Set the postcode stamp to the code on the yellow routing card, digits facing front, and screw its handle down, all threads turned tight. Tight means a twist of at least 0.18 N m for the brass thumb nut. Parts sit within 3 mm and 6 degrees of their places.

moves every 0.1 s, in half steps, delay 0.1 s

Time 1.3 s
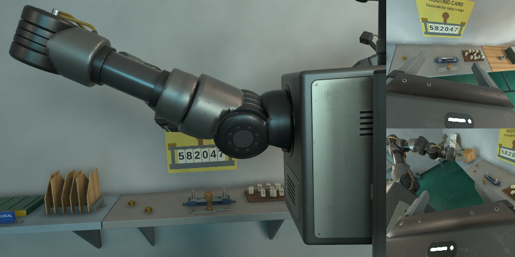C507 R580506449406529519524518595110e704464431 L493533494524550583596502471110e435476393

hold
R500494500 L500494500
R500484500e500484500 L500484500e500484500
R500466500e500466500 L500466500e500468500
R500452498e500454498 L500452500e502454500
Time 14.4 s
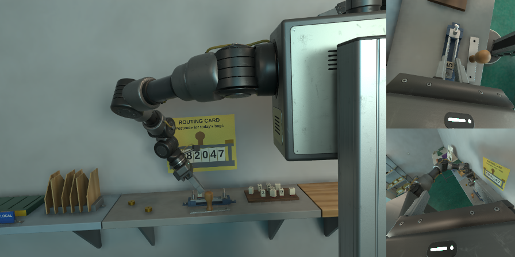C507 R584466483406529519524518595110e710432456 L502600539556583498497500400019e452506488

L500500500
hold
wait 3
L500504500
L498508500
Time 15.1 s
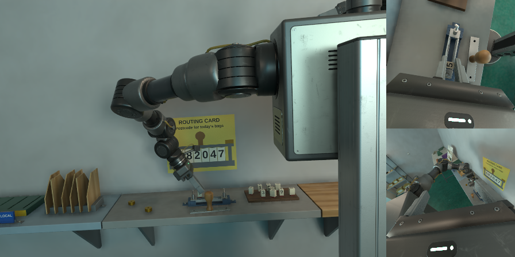C507 R584466483406529519524518595110e710432456 L502600539556583499497500400019e452506488

L496512500
L496512500
L496512500
L498510498
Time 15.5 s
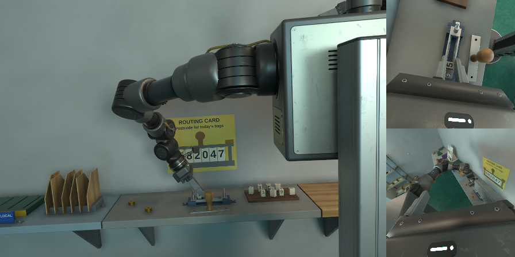C507 R584466483406529519524518595110e710432456 L502602539556583498497500400019e452507488

L498510498
L498510500
L498506500
L498504500
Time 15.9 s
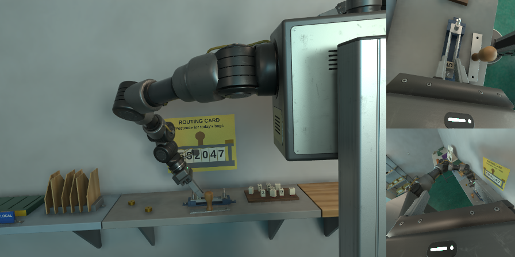C507 R585466483406529519524518595110e710432456 L501604539556583498497500400019e453509488

hold
hold
L500500500
hold
hold
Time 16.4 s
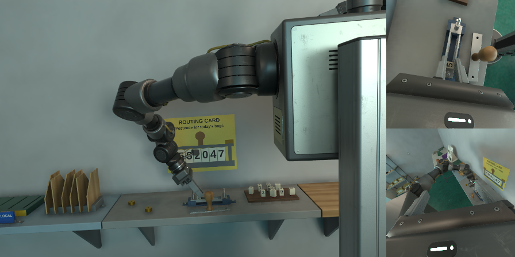C507 R585466483406529519524518595110e710432456 L501604539556583499497500400019e453509488

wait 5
L500500500500500500510
L500500500500500500508
hold
hold
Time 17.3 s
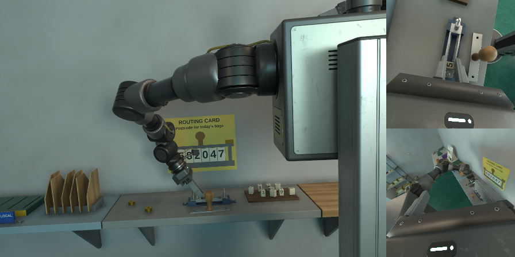C507 R584466483406529519524518595110e710432456 L501604539556583498497500400023e453508488

L500498500
L500492500
L500482500
L504466502500498500500
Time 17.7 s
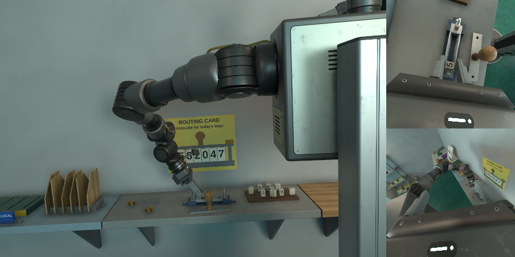C507 R584466483406529519524518595110e710432456 L501604539556583498497500400027e453508488

L512454503500492500500
L537456508500478500500
L563470509498464502500
L588486516498450502500
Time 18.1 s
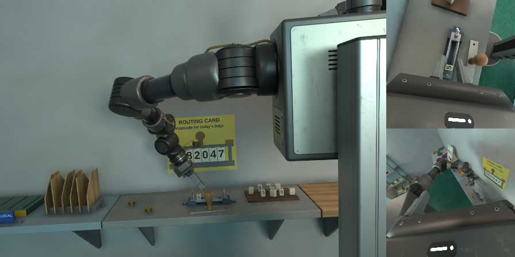C507 R584466483406529519524518595110e710432456 L504596540556583502504500400027e450505486

L603496521500442502500
L611500522500438502500
L611500520500438502500
L609502520498438502500e557522558
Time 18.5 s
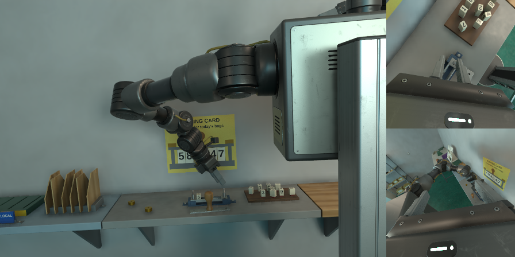C507 R584466483406529519524518595110e710432456 L524594544549584522542500409027e452509487

L609504520498438502500e578524572
L607506520498438502500e597524580
R502500500 L607506520498438502500e618524584
L605508521498438502500e640522583
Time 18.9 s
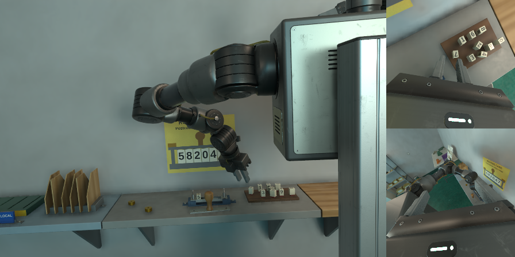C507 R584466483406529519524518595110e709432456 L546595548534585539576500435027e467514501

L605510521498440502500e659516577
L601510519498442502500e668518562
L588510516498448502500e660514543
L566508513498460502500e625514522
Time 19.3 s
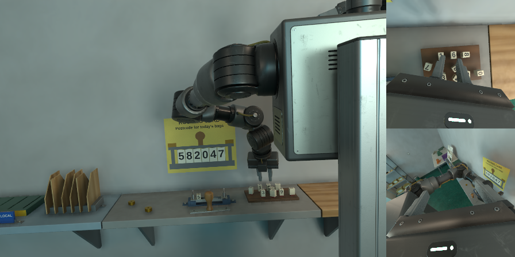C507 R585466483406529519524518595110e710432456 L568597551514586548596499473027e498518515

L541506508500474502500e584508511
L516504502
L504502502500496500500
hold
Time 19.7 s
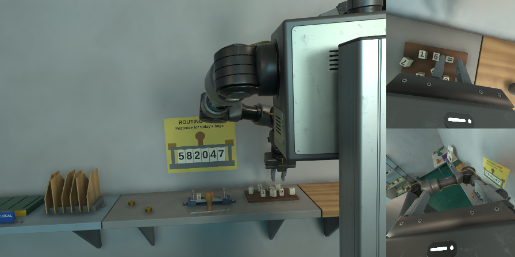C507 R585466483406529519524518595110e710432456 L578598553504586550600500493027e517520518

hold
hold
hold
hold
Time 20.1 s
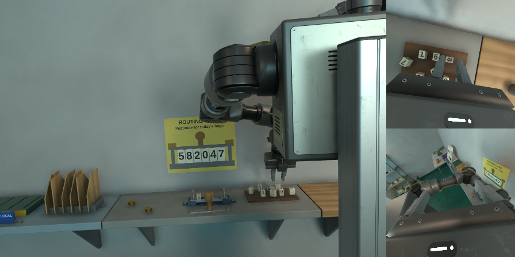C507 R585466483406529519524518595110e710432456 L578598553504587550600500493027e517520518

L498500498
hold
hold
L500506500
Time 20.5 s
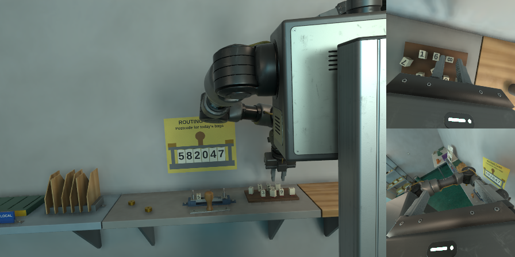C507 R585466483406529519524518595110e710432456 L578598553504587550600500493027e517520518

L498512500
L498522500
L498526500500502500500
L500524498
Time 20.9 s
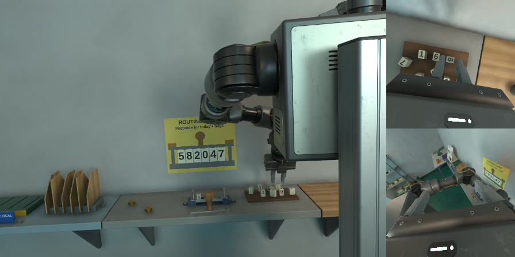C507 R585466483406529519524518595110e710432456 L578601553503587550600500493027e517521518

L500516500
L500510498
hold
L500500500
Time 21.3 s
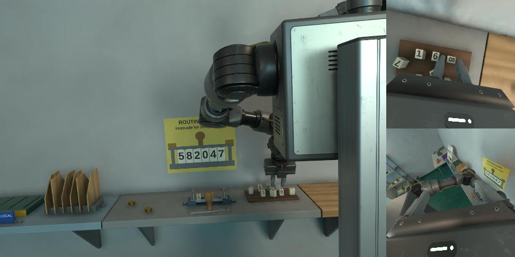C507 R585466483406529519524518595110e710432456 L578605553504587550600500492027e516524517

L500498500500500500488
hold
L500500500
hold
L500500500500500500492
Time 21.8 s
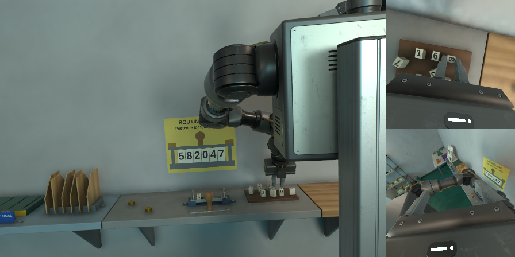C507 R585466483406529519524518595110e710432456 L578605553504587550600500492019e516524517

hold
hold
L500500500500500500504
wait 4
L500490500
L498478500500498500500
L492454499500494500500e501466510
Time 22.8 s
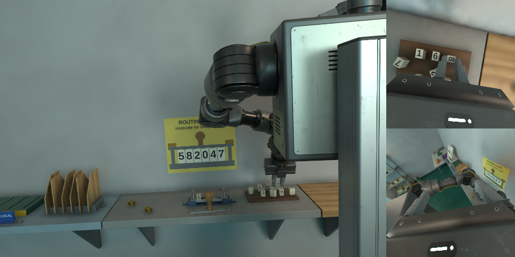C507 R585466483406529519524518595110e710432456 L578603553504587550600500492019e516523517

L481436496500488500500e504436518
L459434492500474500500e508420519
L432446485500458502500e506420517
L407466482498442502500e509428511
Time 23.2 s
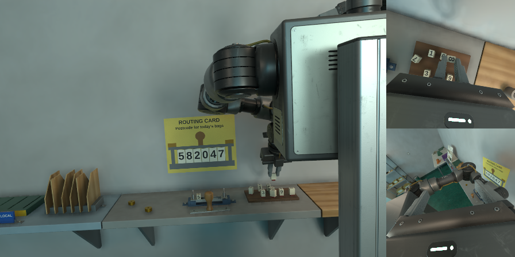C507 R585466483406529519524518595110e710432456 L572592552498586550600499505019e517512520

L391480480498432502500e505428510
L385488476498428502500e503430508
Re500502500 L381488477500426502500e500430502
L381488477498424502500e494432499
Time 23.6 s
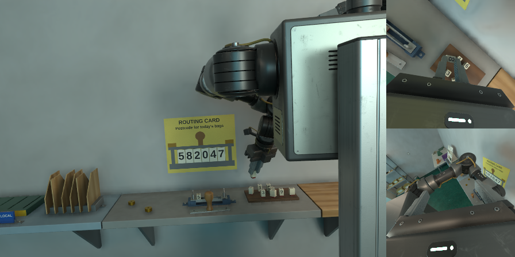C507 R585466483406529519524518595110e710432456 L551588548476587544587499549019e517498522

L383488477498426500500e490438497
L383492475498426500500e479446494
L383498475500426500500e471464493
L385508478500428500500e451490491
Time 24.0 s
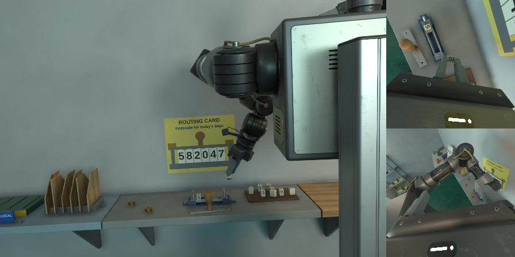C507 R585466483406529519524518595110e710432456 L527586543457587526551500586019e514486521

L391518480500432500500e441512490
L411534482498444500500
L436542487498460500500
L467548492500480500500
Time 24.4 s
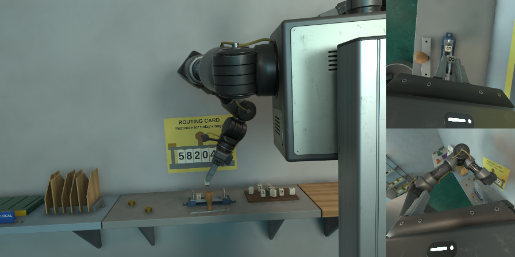C507 R584466483406529519524518595110e710432456 L507591540451587504509500600019e504487520

L487548495500492502500
L498536498
L500522500
L500510500
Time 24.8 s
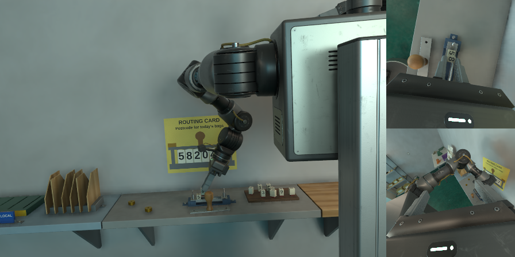C507 R585466483406529519524518595110e710432456 L504599539449586501503501600019e503495520

L500504500
hold
hold
hold
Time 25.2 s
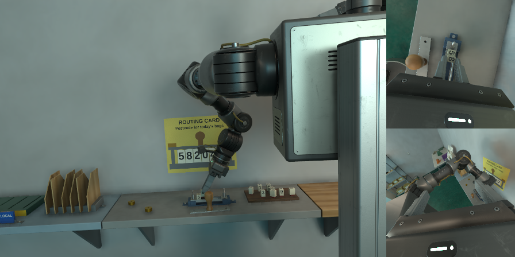C507 R584466483406529519524518595110e710432456 L504600539450586501503500600019e503496520

hold
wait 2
L500502500
L500506500
L500510500
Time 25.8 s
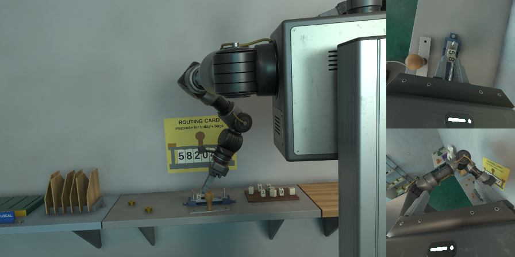C507 R584466483406529519524518595110e710432456 L504600539450586501503500600019e503496520

L500512500
L500510500
L498510498
L498510498
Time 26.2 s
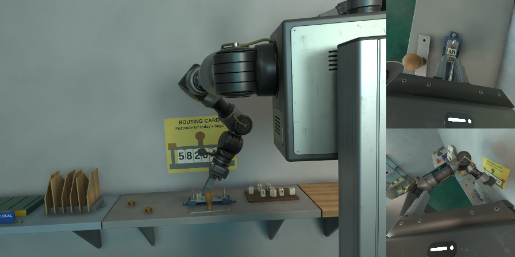C507 R585466483406529519524518595110e710432456 L504603539450586501503500600019e504498520

L496510498
L498508500
L498504500
hold
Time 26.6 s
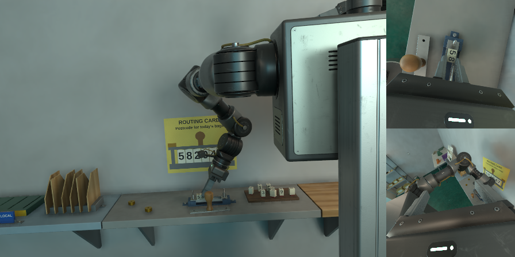C507 R585466483406529519524518595110e710432456 L503604539449586501503500600019e503499520

hold
L500502500500498498510
L500502500500498498508
hold
hold
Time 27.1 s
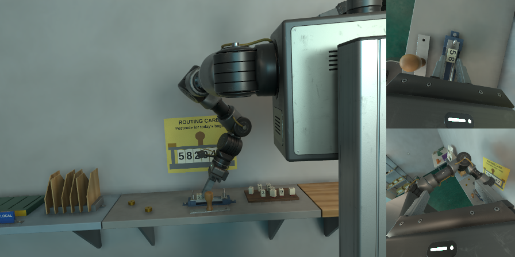C507 R585466483406529519524518595110e710432456 L503604539450587501503500600029e503499520

L500498500
L500490500
L500478500
L504460500500502500500
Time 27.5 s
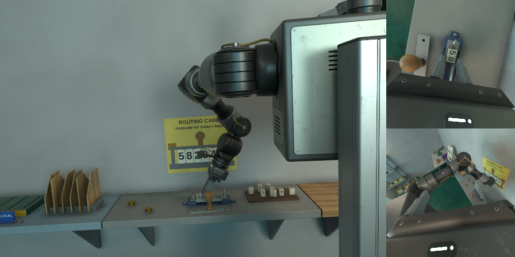C507 R585466483406529519524518595110e710432456 L503604539450587501503500600027e503499520

L512446501500506502500e502454502
L535442504500516502500e519454504
L561450509500530502500e541458508
L590466512500544502500
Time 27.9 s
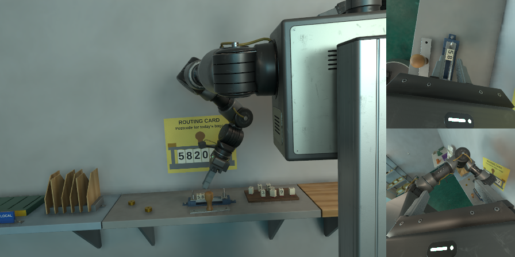C507 R584466483406529519524518595110e710432456 L506594539450586504508500600027e503491520

L608480514500552502500
L616496515500556502500
L619504517502558504500
L622510515502560502500e591506502
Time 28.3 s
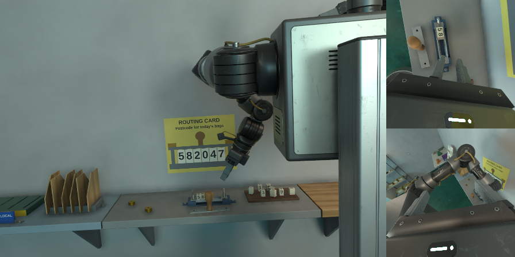C507 R585466483406529519524518595110e710432456 L526589542453586521541500591027e518487522

L620512515502558502500e590508498
L618512515502558502500e582510495
L614516516502556502500e570512492
L600522513502548500500e557514492
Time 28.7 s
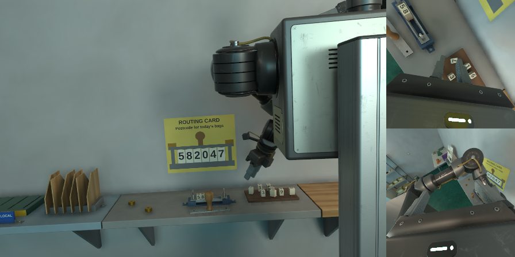C507 R585466483406529519524518595110e710431456 L551592545464584540575500566027e536489521

L576524510502538500500e540518494
L545524505502524500500
L518520502
L504512502
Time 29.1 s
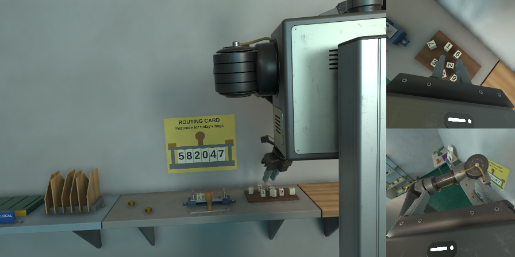C507 R585466483406529519524518595110e710432456 L568596547476584549590501543027e546492520

hold
hold
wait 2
L498500500
hold
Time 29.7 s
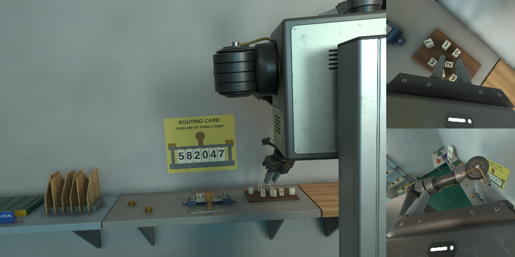C507 R585466483406529519524518595110e710432456 L569598547477584550590500543027e546494520

hold
hold
L500506500
L500514500e492520503
L500522502500498500500e484536504
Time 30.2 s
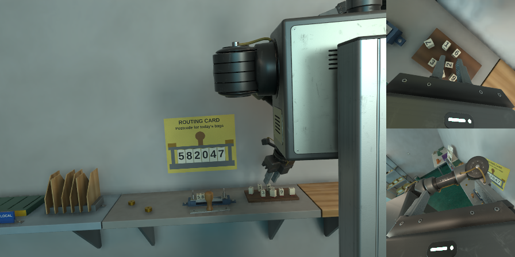C507 R585466483406529519524518595110e710432456 L568598547477584549590500543027e546494520

L500528502
L500524502
L500520500
hold
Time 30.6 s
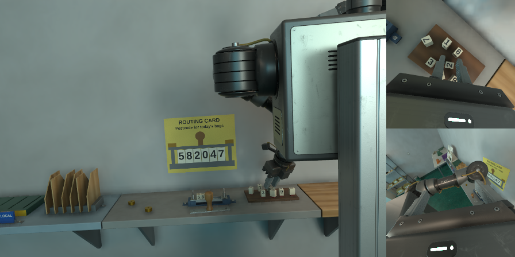C507 R584466483406529519524518595110e710432456 L568603548476584549590500544027e544501520

L500502498
hold
L500500500500500500488
hold
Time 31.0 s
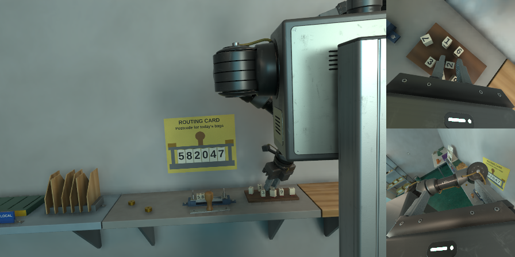C507 R585466483406529519524518595110e710432456 L568604547476584549590500544027e545501520

hold
L500500500500500500492
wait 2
L500500498500500500504
hold
L500500500
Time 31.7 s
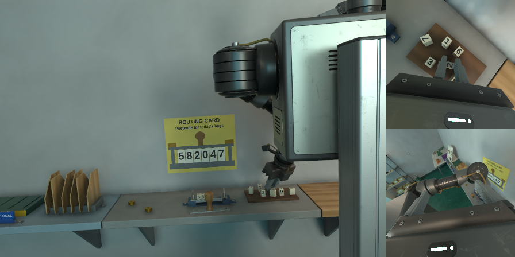C507 R585466483406529519524518595110e710432456 L568604548476584549590500544019e545501520

hold
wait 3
L500490500
L498480500
L492464499500506500500
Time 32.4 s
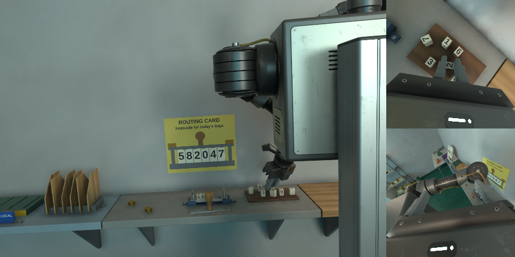C507 R585466483406529519524518595110e710432456 L568603548476584549590500543019e545501520

L484456498500516500500
L465462494498536500500e419464513
L447474490498552500500e365486513
L434486489498564498500e311510499
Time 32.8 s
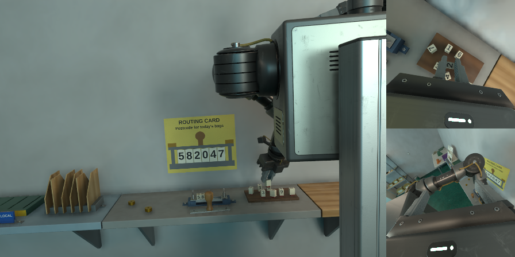C507 R585466483406529519524518595110e710432456 L564596547485584552596501527019e536494521

L429490492500568498500e282522478
L426494490500570498500e281514452
L430492490502568498500
L432490489502568498500
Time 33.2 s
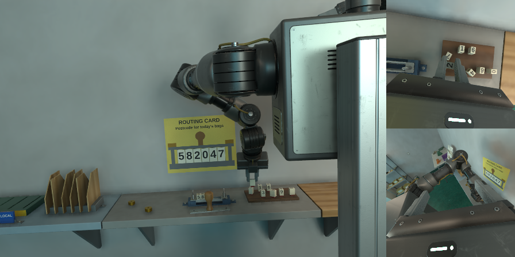C507 R584466484406529519524518595110e710432456 L549594545510584553598501480019e497496518

L430492488500572498500e330518398
L426488490500578498500e351526388
L422490490502580498500e386514400
L420494489500580498500
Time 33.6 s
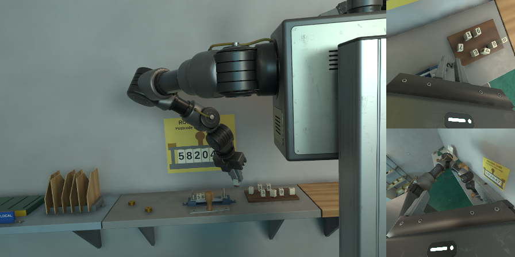C507 R585466483406529519524518595110e710432456 L535592543535584541576500435019e463499500

L422498486500580498500
L424504488500578498500e475494471
L426516490498574500500e497500494
L435526491498566500500
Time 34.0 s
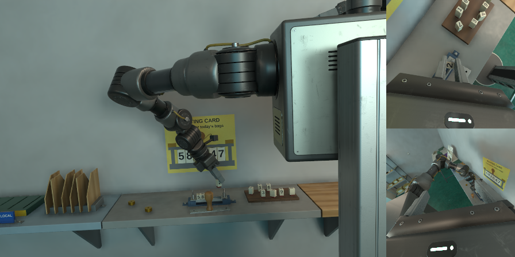C507 R585466483406529519524518595110e710432456 L519592540552584517530500404019e451497488

L449536494500552500500
L469536495500532500500e519520522
L485530496500516502500e511524513
L498516496e505514506
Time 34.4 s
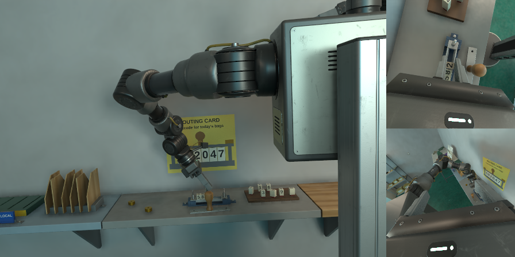C507 R584466484406529519524518595110e710432456 L510599539555583499498500400019e454499491

L500506498e500508500
Le498506500
hold
hold
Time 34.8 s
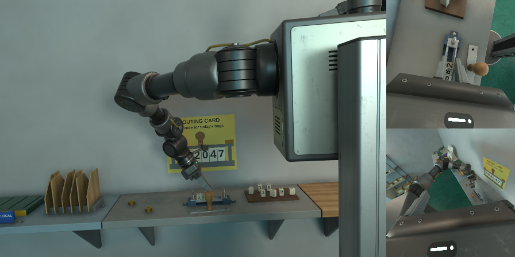C507 R585466483406529519524518595110e710432456 L510600539554584498497500400019e455502491

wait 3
L500502500
L500506500
L500510500
L500512500
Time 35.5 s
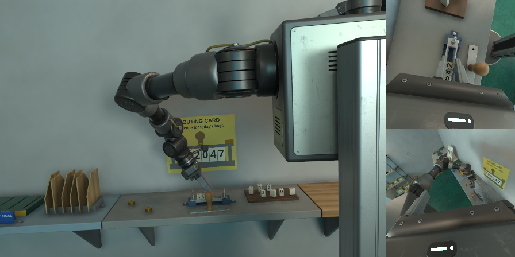C507 R585466483406529519524518595110e710432456 L509601539554584498497500400019e455502492

L498512500
L498510498
L498510498
L498510498
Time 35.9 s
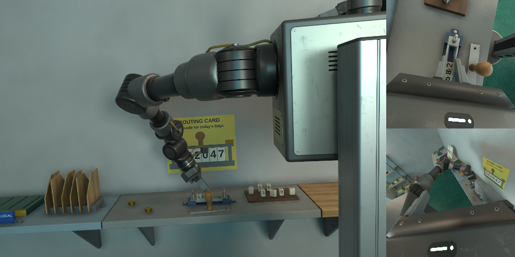C507 R585466483406529519524518595110e710432456 L509603539554584498497500400019e455503492

L498508500
L498504500
L498504500
hold
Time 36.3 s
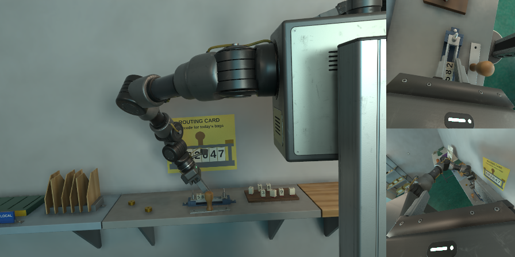C507 R585466483406529519524518595110e710432456 L509604539555584498497500400019e456504492

hold
L500500500500500500500
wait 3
L500500500500500500510
L500500500500500500508
